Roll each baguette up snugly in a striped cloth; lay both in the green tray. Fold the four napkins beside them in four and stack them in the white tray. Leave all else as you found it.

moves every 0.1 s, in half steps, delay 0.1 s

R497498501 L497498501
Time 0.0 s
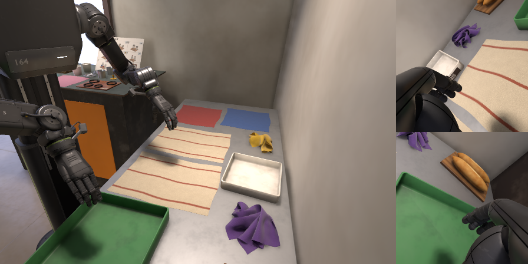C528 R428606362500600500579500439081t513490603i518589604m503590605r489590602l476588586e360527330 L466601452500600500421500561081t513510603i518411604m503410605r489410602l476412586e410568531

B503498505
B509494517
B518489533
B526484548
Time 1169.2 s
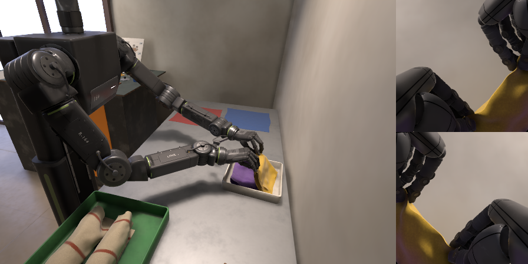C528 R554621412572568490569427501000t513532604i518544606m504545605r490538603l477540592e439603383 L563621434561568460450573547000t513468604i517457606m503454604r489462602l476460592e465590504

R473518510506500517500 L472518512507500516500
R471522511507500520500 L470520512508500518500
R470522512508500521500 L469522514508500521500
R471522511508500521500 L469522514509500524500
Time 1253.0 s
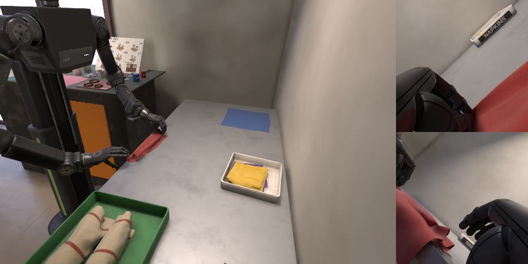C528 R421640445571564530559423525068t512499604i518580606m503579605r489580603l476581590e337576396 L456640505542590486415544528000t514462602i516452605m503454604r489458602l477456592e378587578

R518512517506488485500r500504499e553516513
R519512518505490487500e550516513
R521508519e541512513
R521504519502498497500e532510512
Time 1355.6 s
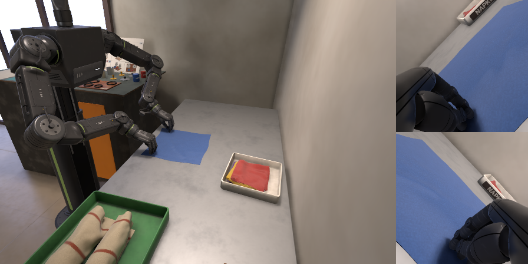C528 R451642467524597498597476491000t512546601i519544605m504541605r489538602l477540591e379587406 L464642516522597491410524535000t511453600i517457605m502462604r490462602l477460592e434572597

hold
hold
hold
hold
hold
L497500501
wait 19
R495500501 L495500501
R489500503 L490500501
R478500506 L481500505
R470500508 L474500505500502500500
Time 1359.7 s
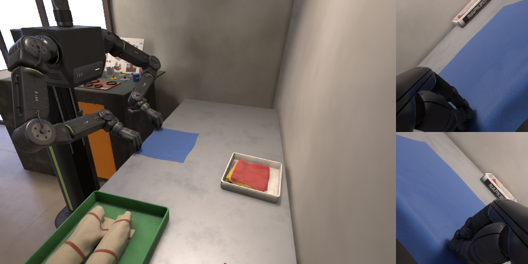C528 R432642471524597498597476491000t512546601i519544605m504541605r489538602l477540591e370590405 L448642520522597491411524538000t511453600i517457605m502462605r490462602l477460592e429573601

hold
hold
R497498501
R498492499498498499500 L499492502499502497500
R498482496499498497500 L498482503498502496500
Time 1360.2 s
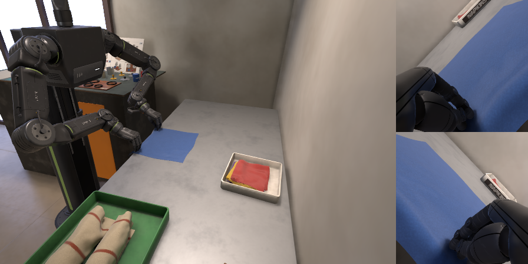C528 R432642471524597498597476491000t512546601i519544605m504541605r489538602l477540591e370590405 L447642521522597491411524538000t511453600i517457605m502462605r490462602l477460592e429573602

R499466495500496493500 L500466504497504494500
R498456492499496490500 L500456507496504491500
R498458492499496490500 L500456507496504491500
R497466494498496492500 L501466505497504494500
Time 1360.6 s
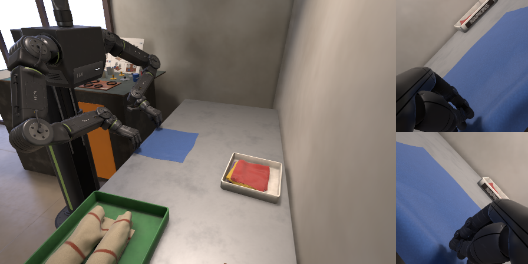C528 R432638471527596498596473493000t512546601i519544605m504541605r489538602l477540591e369589403 L448638521525596489412527539000t511453600i517457605m502462605r490462602l477460592e428572604

R498478496t502504498i498494498m500497498r500504500l500504500 L501480503t503498499i500506498m501500499r500496500l500496500
Rt500497501i499498500m500499500 L499490502499502497500t502504501i501503500m501498500
R500496500501500498500t500495501i500499500m499500500 Lt501508502i501501501m501498500
Rt499495501 Lt500507501
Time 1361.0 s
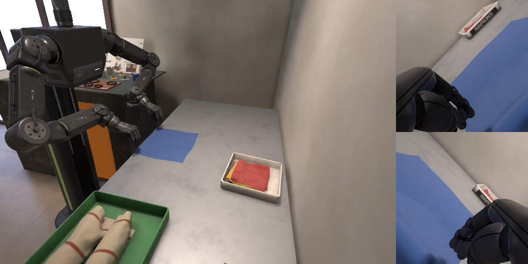C528 R432633470530595498595470495000t512544602i519546606m503541605r489541602l477542591e368587401 L448633522528595487414530540000t511454601i519455606m503461605r490459602l477457591e427569606

Rt499496500
Rt499498500 Li500502499
Lt499504501
hold
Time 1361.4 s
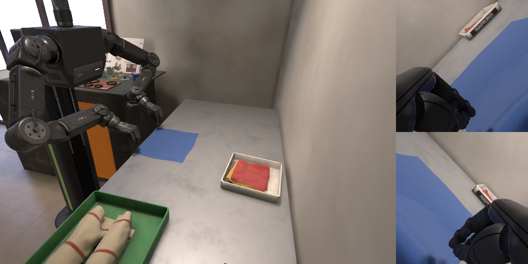C528 R432633470531595498595469495000t512542602i519545606m503540605r489542602l477544591e368587401 L448633522528595487414531540000t512457600i519456606m503462604r490458602l477456592e427569606

Rt499498500i500499500m501500500 Lt498504501
Li500499500
Lt498504500i501499500
Lt498504500
Li501498500
Lt497504501
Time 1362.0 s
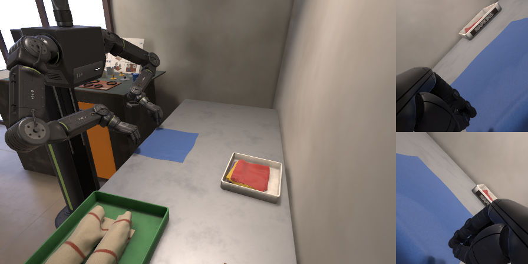C528 R432633470531595498595469495000t513541601i520545606m504540605r489542602l476544591e368587402 L448633522528595487414531540000t513459599i520457606m504463603r490458602l477456592e427570606

L499500502
R497498498t498494501i500502500m499505501r500504501l499503501 L499500502498500499500t497508502i501494502m499492504r499497501l499497501
R496498495500498496500t498478504i501516502m499516503r499517503l497516503 L499498506498502496500t496523504i503479503m498479506r499483503l497486503
R493496489501494491500t498459503i501531501m498537502r499533501l498531500 L497496512495506492500t496540504i502465501m497465505r499467501l498470500
R491494483501492487500t499459501i500530500m500536500r500533499l500530497 L498492520493510489500t498541501i500466499m500464500r500466499l500469497
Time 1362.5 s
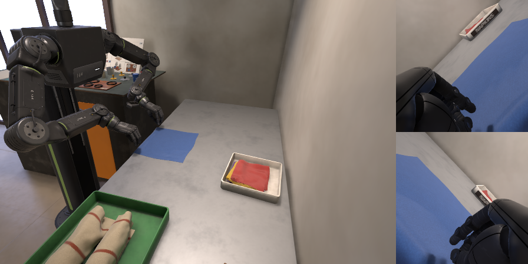C528 R432633469532595498595468495012t511528604i520555608m502551607r489553605l474554594e368587401 L448633523529595486414532541013t510472602i522445608m502449608r489447605l475446594e427569607

R487490474501488479500i498523498m501524498r501521498l503522494 L498490527489514484500t501527499i498477497r501479498
R484488468501486475500t501489499m501511498r501511498 L498488536487516478500i497488497m502487497r501489498l502489496
R483486462501482470500l502505498 L498488543485520475500t502503500l501494497
R481488461503480467500i499502499 L497488545481522473500e464464546
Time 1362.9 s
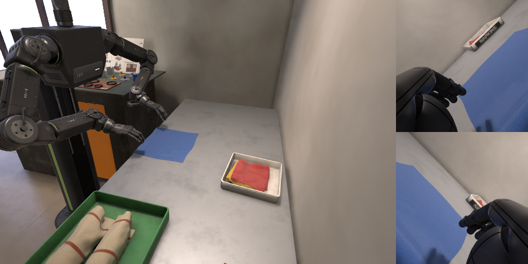C528 R431631465543590501590457502075t511495604i519582606m503582606r489582603l476582589e363584397 L448631527537590478421543545075t510506603i520420607m503418606r489418603l476419589e422566612

R480494463503478467500 L497492545481524473500i499496499r500499499
R483500467503476467500t501501501i499501499 L495500539481526473500t501499501l500498499
R483512474505474468500i500503499 L492512533482528475500i499498499
R483522481507472469500t501501500 L493522524481530477500
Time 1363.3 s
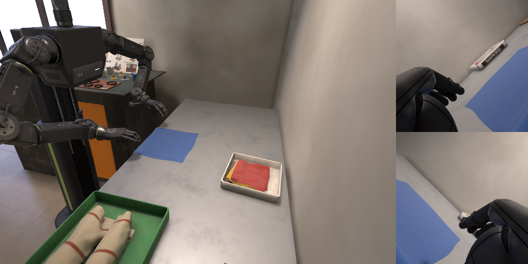C528 R428630459559581509580441511074t512495605i518580607m503583606r489583602l477583588e355577391 L449630534546580463436559549076t512506604i518416606m503417605r489417602l477419589e416561619

R484532488507472472500 L492532518480530479500t501499501
R486540492506470474500 L491538511479530481500
R488540497507472476500 L489540507482528483500
R488536500507474481500 L488536505485526486500
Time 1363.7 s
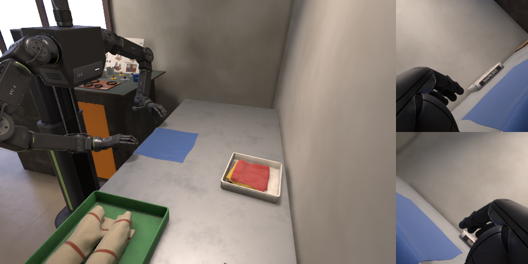C528 R427635458568569522566428521073t513496604i518580607m503583606r489583602l477583588e351576390 L448635536548569446453572551075t513505605i518417606m503417605r489417602l477418589e416563619

R490528501505480484500 L489528503488520488500
R492520502504486489500 L492520502491514492500
R496512500502492492500 L496512502494508494500
L497506501
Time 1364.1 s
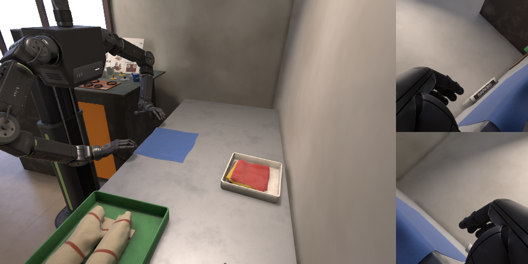C528 R425639458571562532557422525074t513496604i518580607m503583606r489583602l477583588e353578392 L446640536546562436464578550075t513505605i518417606m503417605r489417602l477418589e417568615

hold
R497500501500498500500
hold
hold
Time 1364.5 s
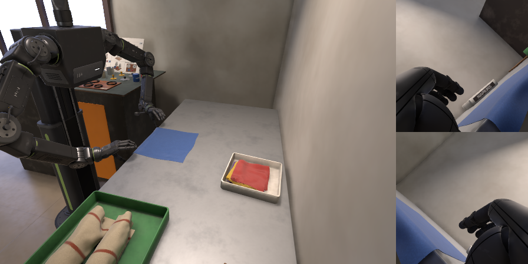C528 R425640458571561534556421526074t513496604i518580607m503583606r489583602l477583588e354579392 L446640536545561435465579550075t513505605i518417606m503417605r489417602l477418589e418569615

hold
R503500502t500496500i500507498m501504500r500504500l500503498 L501500498500502500500t500503500i500497500m500496500r500496500l500496498
R506504506501496498500t500495499i500508498m501505500r500506500l500504498 L502504497498504499500t500505499i500495499m500494500r500495500l499495497
R512508512503492495500i500507498 L507508492495508497500
R514510515504490493500 L509510489493510496500r500498500
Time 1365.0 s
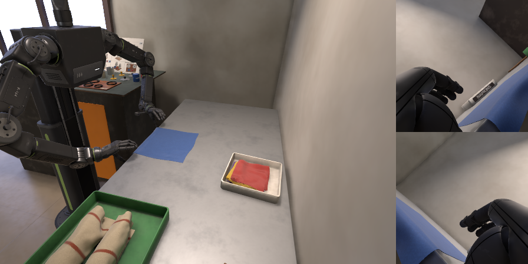C528 R426640458571561534555421526080t513492604i518584606m504586606r489587603l477584588e354579392 L446640536545561435465579550081t513508604i518413605m503413606r489413602l477415588e418569614

R518510517504490493500 L510510487493510496500
R518508517503492495500 L509510484495508497500
R517508515 L510506483497506498500
R517506515499496497500 L509504480
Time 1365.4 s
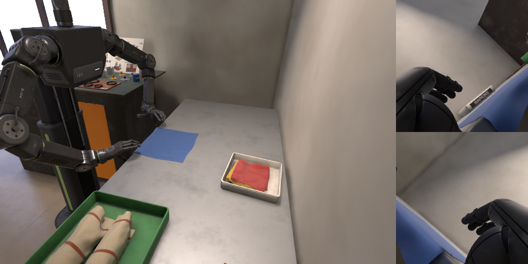C528 R429642461571558539551418528081t513491603i518588605m504588606r489589603l477587586e358582395 L448642534542558430470582549081t513509604i518412604m503411605r489411602l477415588e420571611

R515504514 L505504480501502498500
R514502515500498500500 L502502480
R510500518 L499502478500502500500
R507500520 L496500479
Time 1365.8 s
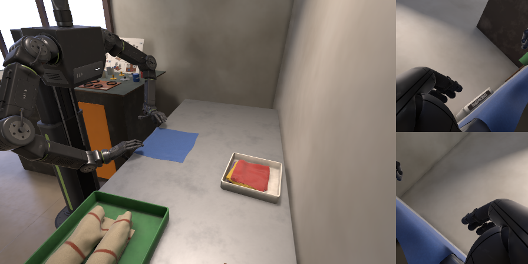C528 R432643464571557541550418529081t513491603i518588605m504588606r489589603l477587586e360584396 L449643530542557429471582549081t513509604i518412604m503411605r489411602l477415588e421573609

R504498521 L494500478
R503498523 L493498477
R503498523 L491498476
R505500524 L491498476
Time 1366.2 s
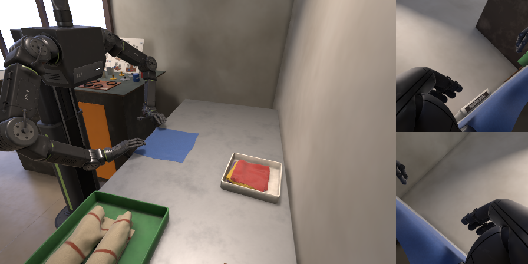C528 R433643467571557541550418529081t513491603i518588605m504588606r489589603l477587586e361585398 L449643527541557429471582549081t513509604i518412604m503411605r489411602l477415588e422574608

R504498521 L492498479
R502496520 L491496483
R499494518500502500500 L489494487500498500500
R495492516 L488492488
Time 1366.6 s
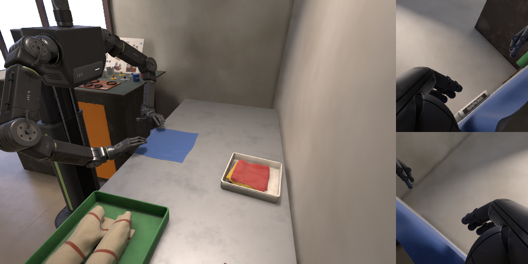C528 R434643471571557541550418528081t513491603i518588605m504588606r489589603l477587586e362587399 L448643523541557429471582549081t513509604i518412604m503411605r489411602l477415588e422576607

R493490512500504500500 L487488490501496498500
R492488509498504499500 L490486494500494500500e501496503
R493486508500506500500 L490484497500494500500
R495484504500506500500 L492484498500494500500
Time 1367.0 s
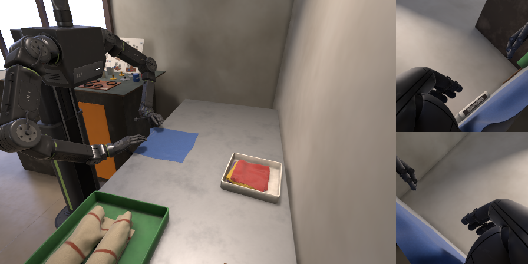C528 R433641473572558540550418528081t513491603i518588605m504588606r489589603l477587586e361587400 L446641521543557430470582549081t513509604i518412604m503411605r489411602l477415588e421576607

R495486504 L494488499
R495490501 L496490500
L496494500500498500500
R497496501
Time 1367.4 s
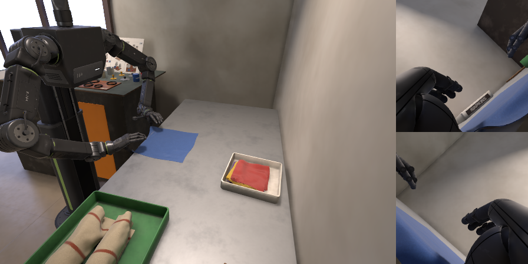C528 R433639474572558538551418527081t513491603i518588605m504588606r489589603l477587586e360587400 L445639521544557431469582548081t513509604i518412604m503411605r489411602l477415588e421575608

hold
hold
hold
R497498498500504500500t500509501i500495501m500495500r500495500l500496502 L497498501500498500500t500495501i500505501m500505500r500506500l500506503
R494496499500506500500t500515501i500489501m500490500r500490500l500492504 L496496502500496500500t500490501i500511501m500511500r500512500l500511504
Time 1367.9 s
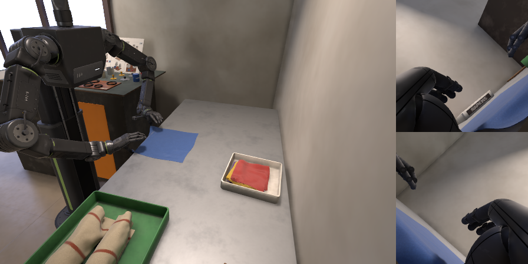C528 R433639474573558538551418526081t513491603i518588605m504588606r489589603l477587586e360587399 L445639521545557431468582548081t513509604i518412604m503411605r489411602l477415588e421575608

R489496498500510500500t500514500i500488500m500489499r500489500l500492504 L492494505500490500500t500487501i500512501m500512500r500512500l500510503
R487494499500514500500t500504500i500490500m500489500r500489500l500492503 L489494507500486500500t500489500i500510500m500511500r500511500l500503501
R484496500500520500500t500504500i500497500m500495500r500496500l500496502 L486496508502480501500t500499500i500499500m500500499r500504500
R485496498499522502500i500496500m500495500r500496500l500496501 L487496511502478501500t500491500i500504500m500503500r500504500l500502500
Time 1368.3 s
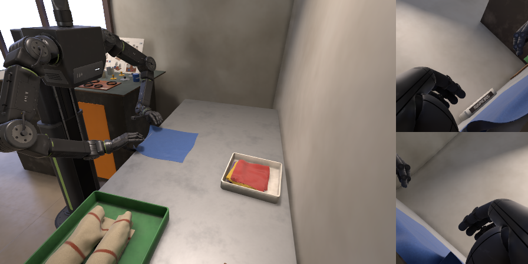C528 R431638473574558534553418524057t513505604i518574605m504576605r489576603l477578591e358588400 L444638522548558434466582547059t513496605i518425606m503424605r489425602l477426592e420575609

R485498498499520502500t500509500i500498500m499500500r500495500l500496500 L488498509502482501500t500497500i500502500m500504500l500502500
R489498498499514502500t500501500i500499500m499498500r500499500l500498500 L491500507502486501500i500502499
R494500499t500503500i500498500m500498500r500496500l500497500 Li500502499
R496500500500504500500t500497500i500499500m500498500r500500499l500501500 L497500501t500493500i500502500r500503500l500503500
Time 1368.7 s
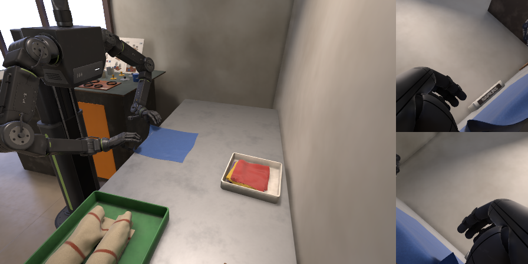C528 R429638473577559525556419518049t513510605i518572606m503572605r489571603l477572592e354590401 L443638524554559440461581543052t513492605i518427606m503428605r489429602l477427591e417576610

Rt500498500l500501500 Lt500500499r500501500l500501500
Rr500501500l500501500 L497498501t500494499i500505500m500503500r500505500l500504500
Lt500503500i500501500m500501500r500499500l500498500
Li500499500r500498500l500498500
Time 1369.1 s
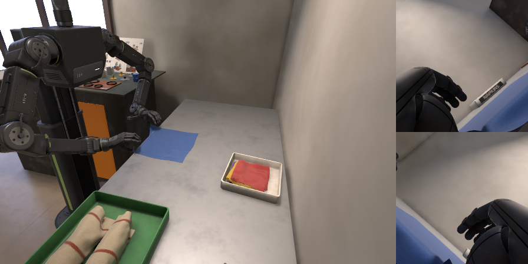C528 R429638473577559524556419517050t513508605i518570606m503571605r489571602l477573592e354590402 L443638524555559441460581543045t513488604i518431605m503430605r489432602l477430592e417576610

Lm500499500l500498500
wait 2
R498500499 L497500501500498500500t500496500i500504500m500505500r500505500l500505500
R498500499499500502500 Li500505500l500506500
L495502501500496500500t500496500m500505500r500505500l500505500
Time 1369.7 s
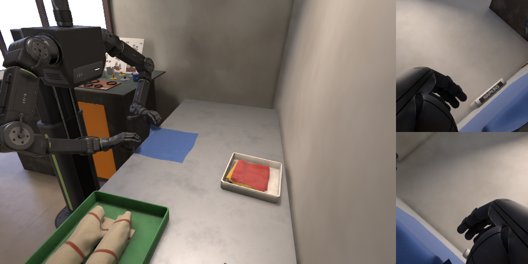C528 R429638473577559524556419517050t513508605i518570606m503571605r489571602l477573592e354590402 L443638524555559441460581543048t513491605i518430606m503431605r489430602l477429592e417576610

R497502498499502502500 L494504503502494501500t500496500i500505500m500505500r500505500l500505500
R497502498499502502500 L492506505502492501500t500496500i500505500m500505500r500505500l500506500
R495504497498502503500 L492506505502492501500t500496500i500506500m500505500r500505500l500505500
R495502497500502504500 L492506505502492501500t500495500i500506500m500505500r500505500l500505500
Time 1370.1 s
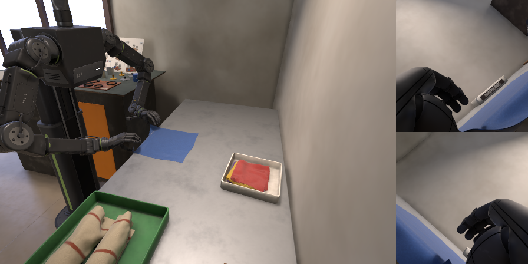C528 R429639472577560523557420517050t513508605i518570606m503571605r489571602l477573592e354590402 L442639524556560443458580542036t513486605i518437606m503438605r489437602l477437592e416577610

R495502497500502504500 L492506505502492501500t500495500i500506500m500505500r500505500l500505500
R497502498 L492506505502492501500t500495500i500506500m500505500r500505500l500505500
R497504498498502503500 L492506505502492501500t500495500i500506500m500505500r500505500l500505500
R497504498 L492506505502492501500t500494500i500506500m500505500r500505500l500505500e484512500
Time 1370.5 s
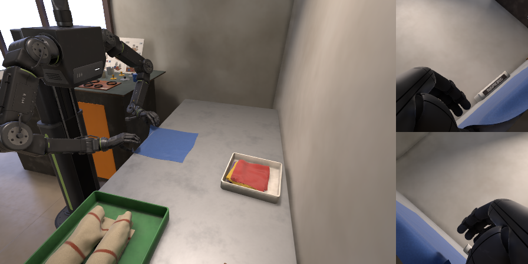C528 R428639472576562522559421517050t513508605i518570606m503571605r489571602l477573592e353590402 L441640525559560446455580541023t513480605i518445606m503444605r489444602l477443592e415578609

R494504499498502503500 L492506505500492500500t500494500i500506500m500505500r500505500l500505500e480514502
L492506505500492500500t500494500i500506500m500505500r500505500l500505500e477514503
R494502499500502504500 L492506505502492501500t500494500i500506500m500505500r500505500l500505500e480512502
R497502498 L494504503502494501500t500494500i500507500m500506500r500505500l500505500e483510502
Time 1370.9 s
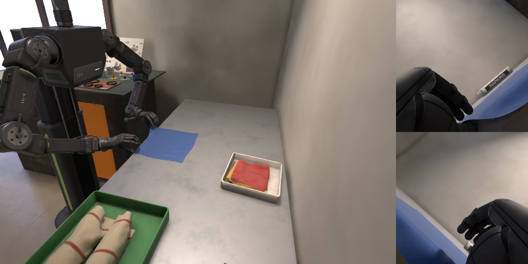C528 R428640472575563521561423517050t513508605i518570606m503571605r489571602l477573592e353590402 L440641526561561449453579539010t513473605i518452606m503450605r489450602l477449592e413580610

L495502501502494501500t500494500i500507499m500506500r500505500l500505500e485508503
Lt500494500i500507498m500506500r500505500l500505500
L497500501500498500500t500493499m500506499r500505500l500505500
Lt500491499r500506500l501505500
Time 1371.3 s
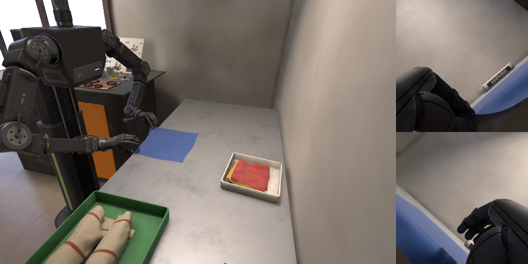C528 R428640471574564520562424517050t513508605i518570606m503571605r489571602l477573592e352590401 L440642527562562452451579538000t513468606i518457606m503457606r489456602l476456592e410582610

Lt501490497i499505498
Lt502480493i498510496m501505498
Lt503471488i497516493m501509496
Lt503469487i497517492
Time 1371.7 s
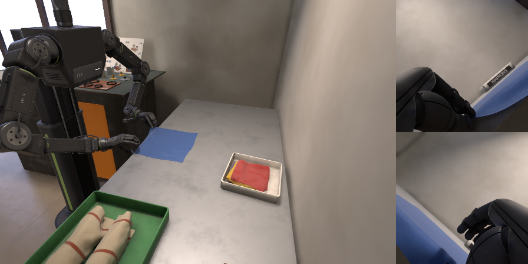C528 R428640471574564520562424517050t513508605i518570606m503571605r489571602l477573592e352590401 L440642527562562452451579538000t512467606i519458606m503460606r489462602l477460592e410582610

hold
hold
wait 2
R497502501
R496504500499500497500
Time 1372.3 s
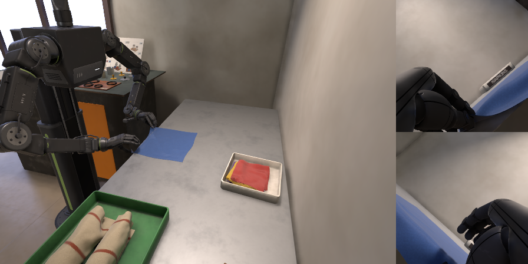C528 R428640471574564520562424517050t513508605i518570606m503571605r489571602l477573592e352590401 L440642527562562452451579538000t512465606i518457606m502461606r489462602l477461592e410582610

R494508499500500496500
R494510499501500494500
R497510498501500494500
R501508503501498494500
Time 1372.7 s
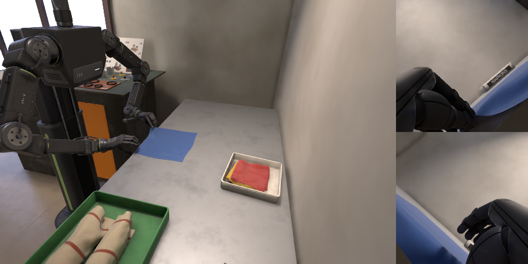C528 R427642471575563520561422517050t513508605i518570606m503571605r489571602l477573592e352591402 L440642527562562452451579538000t512465606i518457606m502461606r489462602l477461592e410582610

R505506503
R509504505502496497500
R509502505502496497500
R509498505500498496500
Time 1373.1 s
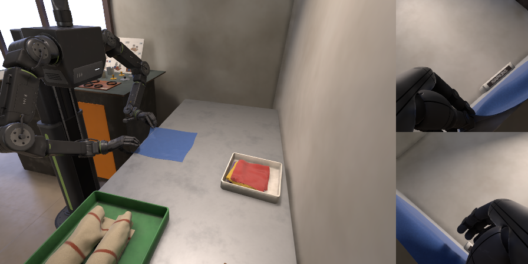C528 R428643472576561522558420517050t513508605i518570606m503571605r489571602l477573592e353592403 L440642527562562452451579538000t512465606i518457606m502461606r489462602l477461592e410582610

R504494505500502496500
R501490503501506498500
R497486501500508500500
R497484501500508500500
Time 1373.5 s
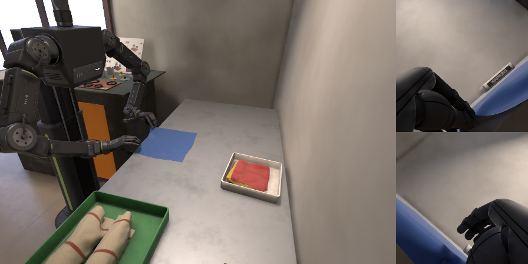C528 R429642472578559522557419516050t513508605i518570606m503571605r489571602l477573592e354592404 L440642527562562452451579538000t512465606i518457606m502461606r489462602l477461592e410582610

R497486501500506500500
R497490501500506500500
hold
R497496501
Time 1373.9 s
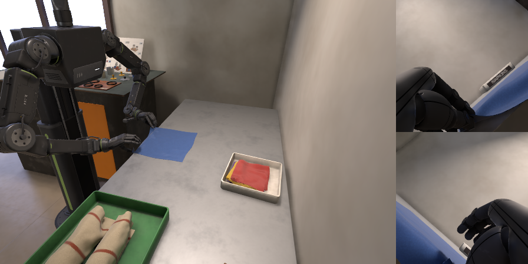C528 R429640472578559519558419514050t513508605i518570606m503571605r489571602l477573592e353593404 L440642527562562452451579538000t512465606i518457606m502461606r489462602l477461592e410582610

hold
hold
R498500499500500504500
R498500499498500511500
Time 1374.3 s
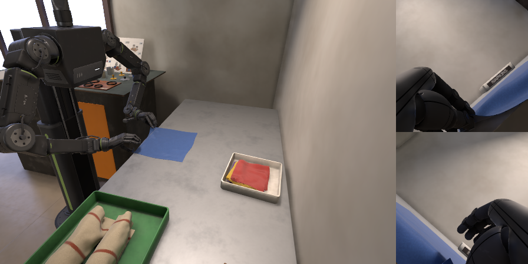C528 R429640472578559518558419513050t513508605i518570606m503571605r489571602l477573592e353593404 L440642527562562452451579538000t512465606i518457606m502461606r489462602l477461592e410582610

R498500499496500519500
R498500499493500524500
R499500497493500524500
R498500499495500520500e507488488
